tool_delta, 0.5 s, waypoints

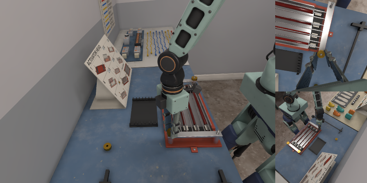R 85 481 427, 1 100 -1, 41 -1 -91, 29. Base. Camera 564, -5 57 82, 100 8 0

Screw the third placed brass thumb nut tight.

R499500499501500603491 B500500500
